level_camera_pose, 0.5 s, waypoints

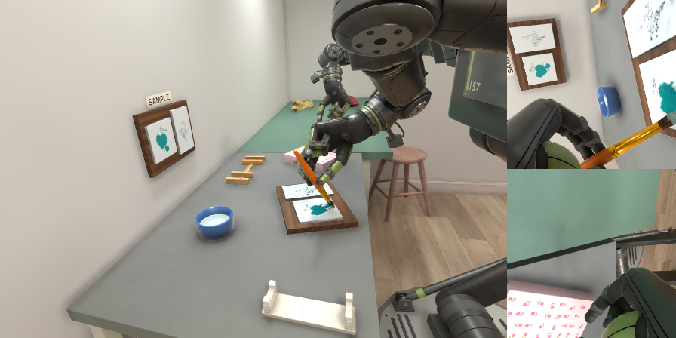R 207 222 889, -59 59 -56, 72 70 -3, 8, tips 15 30 125, 16 63 125, 7 44 75, -10 40 66, -22 39 59. L 93 223 475, -53 58 -62, 76 0 -65, 8, tips 14 -35 124, 23 -57 125, 7 -58 126, -10 -43 56, -22 -42 51. Base. Camera 341, -4 38 93, 99 11 0
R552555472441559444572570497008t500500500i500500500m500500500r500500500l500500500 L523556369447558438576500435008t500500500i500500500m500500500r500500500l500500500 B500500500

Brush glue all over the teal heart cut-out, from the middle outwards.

R552555472440558445572570496009 L517557371448558437577500436000t502483494i498509496m499507497
